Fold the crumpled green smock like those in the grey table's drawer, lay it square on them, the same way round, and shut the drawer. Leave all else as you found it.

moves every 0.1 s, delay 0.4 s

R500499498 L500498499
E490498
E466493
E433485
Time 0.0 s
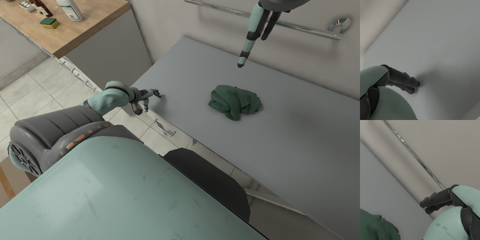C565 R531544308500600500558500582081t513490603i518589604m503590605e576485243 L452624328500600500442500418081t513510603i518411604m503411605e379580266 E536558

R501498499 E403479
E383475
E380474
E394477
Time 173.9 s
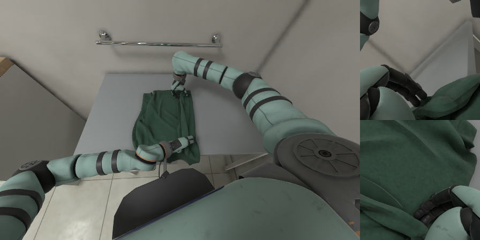C558 R507629365555582487420557520041t513512604i518565605m504565605e559570324 L513629293542587526427550454035t512484604i518437605m503437605e406595255 E478552

R495493498 L495493497
R494492498 L495494498
R494492498 L494493498
R495492498 L494492497
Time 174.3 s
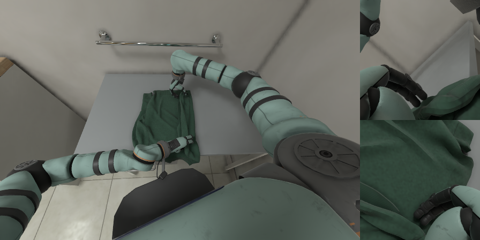C558 R505627365555582487420557520041t513513605i518566605m504566605e558569325 L511627292542587526427550453034t513484604i518437605m503437605e404593255 E478552

R495488498501500504500 L490489497498500503500e491481509
R495484497502501509500 L485485497496500506500e488469515
R496483496503501511500 L484483498496500507500e488465515
R496483496503501511500 L484482497496500507500
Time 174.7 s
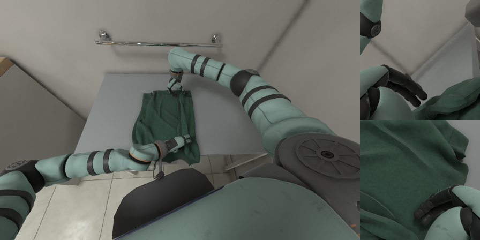C558 R503624364555582487420557520041t513513604i518566605m504566605e556568325 L509625292542587526427550453034t513484604i518438605m503437605e401592255 E478552

R496483497503501511500 L483483497495500508500
R496483497503501511500 L483483498495500508500
R495483496502501511500 L483482498496500507500
R495483496502502511500 L482483497496500507500
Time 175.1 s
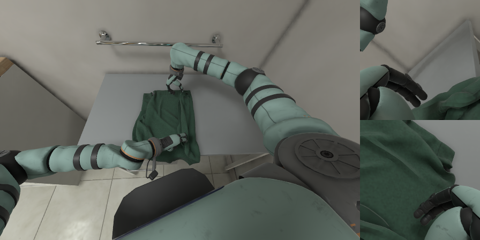C558 R500619364546588489415547522041t513513604i518566605m504566605e561567325 L503619291536591522424542451034t513484604i518438605m503437605e397581259 E478552

R493483495503503510500 L475488497495499507500
R491485492503504508500 L468491498495499507500
R490485492503504508500 L465492498495499507500
R490484492503504508500 L464493498495499507500
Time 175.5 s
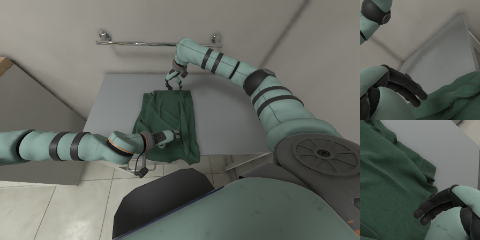C558 R498612363530595492408531525041t513513604i518566605m504566605e568566324 L495612290525595516419530449034t513484604i518438605m503437605e393564264 E478552

R491484492502504508500 L465493498495499507500
R491485492502505508500 L465493499495499508500
R491485492503505508500 L465494499495499508500
R491485492503504507500 L468494499496499507500e496465485
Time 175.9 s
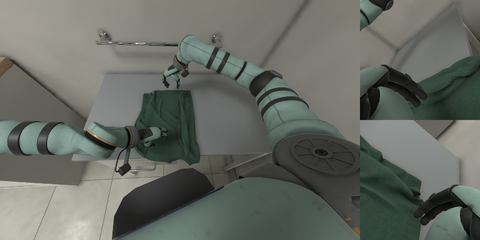C558 R494606361516599496406517531041t513513604i518566605m504566605e573567322 L481608289515598509418517446034t513484604i518438605m503437605e386548260 E478552

R494491495501502505500 L481495499
L494498499499500502500
R501499499500500500500
hold
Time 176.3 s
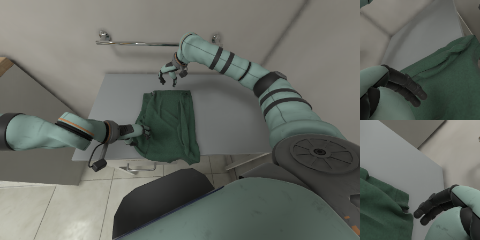C558 R489600358504600499408504538041t513513604i518566605m504566605e576567322 L465606288504600502418504444034t513484604i518438605m503437605e381532252 E478552

R500498499
hold
L500499498
hold
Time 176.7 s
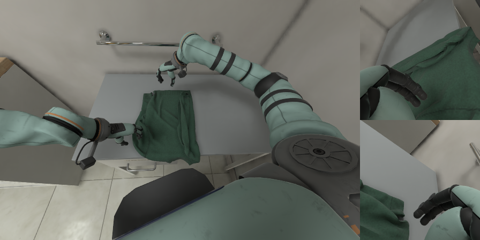C558 R488598357500600500408500540041t513513604i518566605m504566605e576567321 L460605288500600500418500443034t513484604i518438605m503437605e381526250 E478552

L501500498
hold
hold
hold
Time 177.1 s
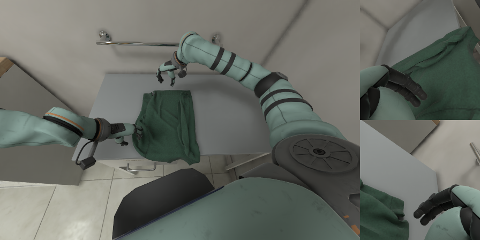C558 R487598357500600500408500540041t513513604i518566605m504566605e576567321 L460605288500600500418500443034t513484604i518438605m503437605e381526250 E478552

R490507500t500494500i500505500m500506500 L500504499t500501500i500499500m500499500
R479516501t500493500i500507500m500507500 L501510499
R474519501500499500500i500506500 L500512500
R473519501 L500512500
R474518500501499500500 L500512499
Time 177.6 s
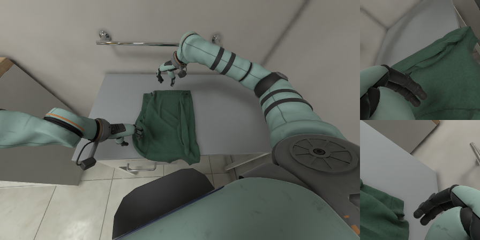C558 R487598357500600500408500540041t513513604i518566605m504566605e576567321 L460605288500600500418500443034t513484604i518438605m503437605e381527250 E478552

R475518500501499500500 L501512498
R476518500 L501512498
R476519500501499500500 L501512499
R475519501 L501512500
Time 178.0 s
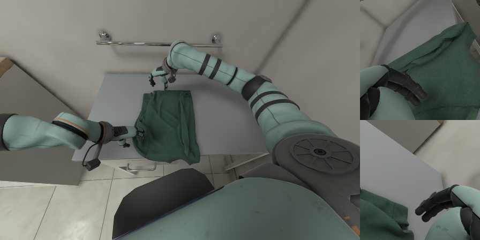C558 R477606358500600499408500539053t513507605i518572605m504573605e566572322 L460611288500600499418500443036t513485604i518437605m503436605e381532252 E478552

R477518501 L501512500
R485515500 L501512499
R495512499500499501500 L501512499
R499511498 L501512499
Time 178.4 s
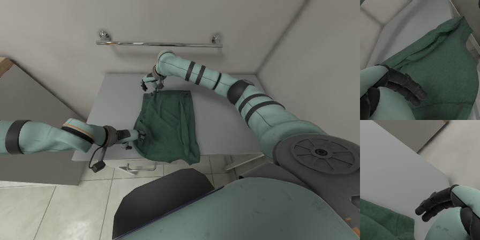C558 R466615358500600500407500538054t513506604i518573605m504573605e555576322 L461617288500600500418500443036t513485604i518437605m503436605e381538253 E478552

R499511499 L501511499
R499512499 L501511499
R499512499 L500512499
R500509499 L500510499
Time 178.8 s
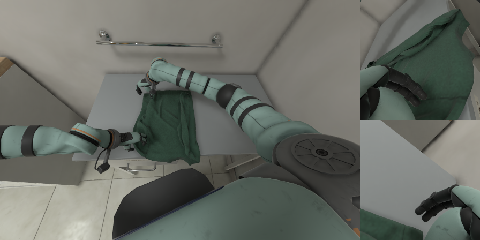C558 R459623359500600500407500537054t513506604i518573605m504573605e548580320 L461623288500600500418500443036t513485604i518437605m503436605e381544253 E478552

R501507499 L501507499
R501506499 L501506499
R501505499 L501506499
R501503499
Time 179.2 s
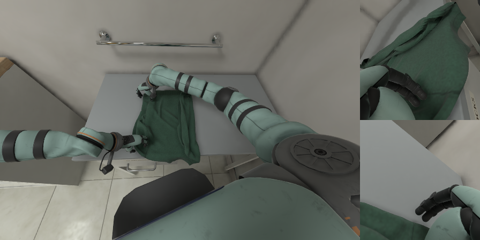C558 R458629359500600500407500537054t513506604i518573605m504573605e546582319 L461629289500600500418500443036t513485604i518437605m503436605e381549254 E478552

L500500499
R501501499
hold
R501501499500501500500t500504500i500498500m500497500 Lt500497500i500502500m500502500
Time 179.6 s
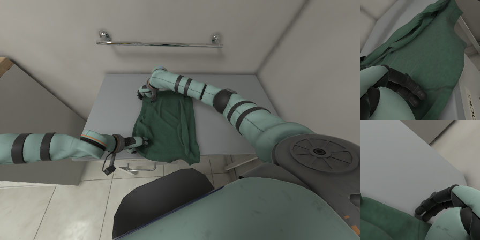C558 R458632359500600500407500537054t513506604i518573605m504573605e545584318 L461632289500600500418500443036t513485604i518437605m503437605e381553254 E478552

R501502499499501498500t500506500i500495500m500495500 L501500500500501501500t500495500i500504500m500504500
R502503499499500496500 L502501501m500504500
R502503500499500497500t501506500i500495500m500495500 L502501501t500496500i500504500m500504500
Ri500495500m500495500 L502501500t500497500i500504500m500504500
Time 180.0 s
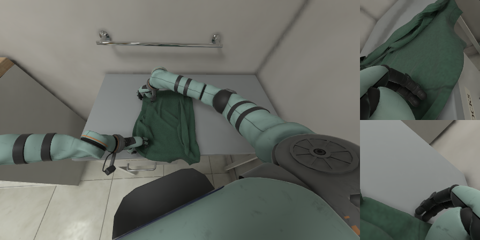C558 R458632359500600500407500537054t512506604i518573605m504573605e545584318 L461633289500600500418500443036t513485604i518437605m503436605e381553254 E478552

R502503500t500505500m500495500 L502501500t500497501m500504501
R503503499t500505500m500495500 Lt500497501i500503501m500504501
R503503499i500495500m500495500 L502501500t500496500i500503501m500504501
R503503500t500505500i500495500m500495500 L502501501t500495499i500504500m500504500
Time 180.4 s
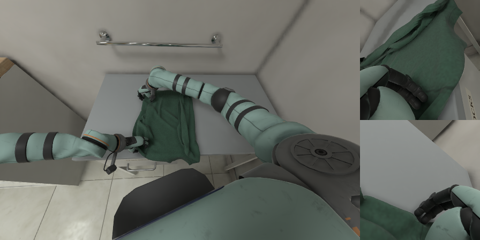C558 R458632359504600498407505537046t512509604i518569605m504567605e543583319 L461633289500600500417500444026t513480604i518441605m503441605e382553255 E478552

Ri500495500m500495500 Lt500494499i500505500m500505500
R503503500t500505500i500494500m500495500 L502501500i500505500m500505500
Ri500494500m500495500 L502501500m500504500
R503503500t500505500i500494500m500495500 L502501500t500497500i500505500m500504500
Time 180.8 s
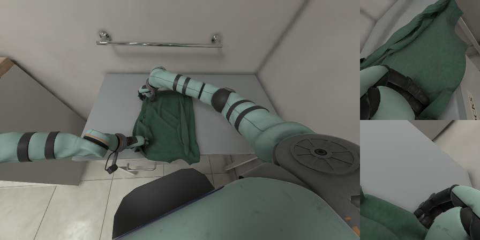C558 R458632359504600498407505537039t512512604i518566606m504561605e543583319 L462633290500600500417500444018t513476605i517445605m503446605e382553255 E478552

Ri500494500m500495500 L502501500t500497500i500505500m500504500
R503503499t499505500i500494500m500495500 Lt500497500m500504500
Rt499505500i500493500m500495500 Lt500496500i500505500m500504500
R502503500t499505500i500493500m500495500 Lt500496500i500505500m500504500
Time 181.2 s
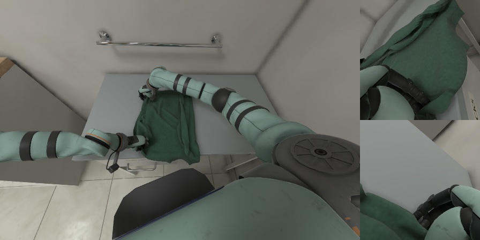C558 R459632359504600498407505537032t513514604i518561606m504555605e544583319 L463633290500600500417500444008t513472604i517451605m503451605e383553256 E478552

R502503500t499506500i500493500m500495500 Lt500495500i500505499m500505500
R503503500t499506500i500493499m500495500 L500502500t500494499i500506498m500505500
Rt499504500i500493499m500495500 Lt500498499i500502499m500505500
Rt499501500i500494500m500495500 Lt501486495i499509497m501504498
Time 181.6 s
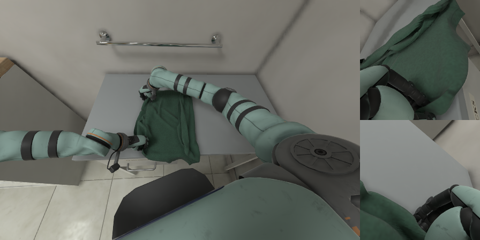C558 R459632359505600498407505537023t514516605i518554606m504549605e544583319 L463632290500600500417500444002t513470605i517455606m503456605e383553257 E478552

Ri500495500m500495500 Lt502475490i498515494m501506496
Ri500494499m500495500 L499502499t504467485i498520490m501508494
Rt499508499i499495498m500498499
R502503500t500520495i498490496m500495497 Lm501510495
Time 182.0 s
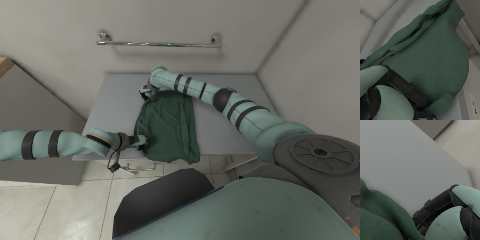C558 R460632359505600498407505537013t514519605i518546605m504544605e544583320 L464632291500600500417500444000t513471605i518457606m503459606e383553257 E478552

Rt501530490i498485492m501492495 Li497520490
Rt502530489i498485492m501492495 Lt504468484
Ri499484491 Li497521489
Rt502528489m502492496
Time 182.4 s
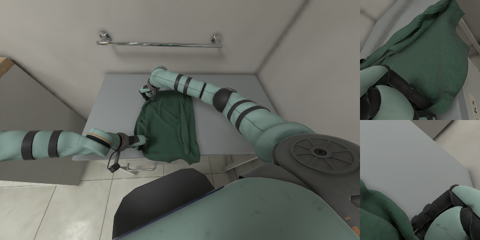C558 R460632359505600498407505537008t514519605i518539604m504539605e545583320 L464633290500600500417500444000t513470605i518458606m504458605e383553257 E478552

Rt502529488i498483490
Rm502491495
Lt504467484
hold
hold
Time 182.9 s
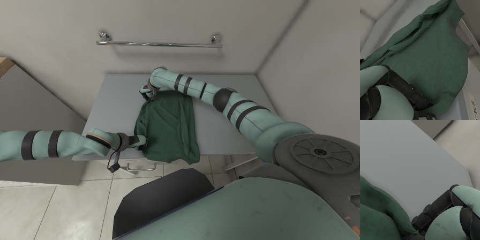C558 R460633359505600498407505537001t514525604i517538604m503538605e545583319 L464633290500600500417500444000t512470605i518458605m502459605e383553257 E478552

R502498500501500501500 L501497500499500501500
R503494501501500502500 L502492499499500502500
R503490501501500503500i497482490 L503488499499500502500
R503487499501500503500 L504486499499500502500
R504487499501500502500 L505487497499500502500
R504487499501500502500t503530488 L505487498499500502500
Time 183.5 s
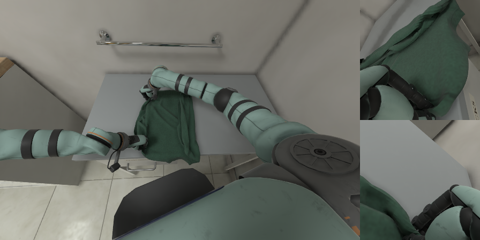C558 R461632359504600499407504537000t514526604i517539604m503538605e546583319 L464632290499600499417498444000t512469605i518459605m502459605e384553257 E478552

R506488500501500504500 L507488500498500503500
R509491501502500505500 L510489500497500504500
R510492501502500506500t502530487i496481489 L511490500497500504500e515484515
R510490500502500506500 L512490500497500504500
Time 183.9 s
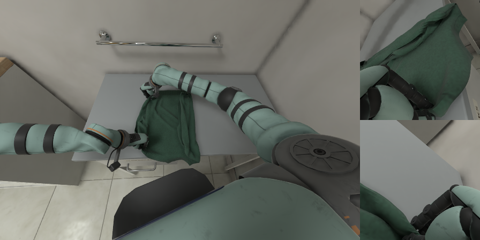C558 R462627359501600500407501537000t514526604i518539604m503538605e549582319 L465626289496600498417495444000t512469605i518459605m502459605e385548259 E478552

R510490500502500505500 L512489500497500505500
R510491500502499505500 L512490500497500505500
R512494500502499506500 L512493500497500504500
R512496500502500506500 L513496500497500504500
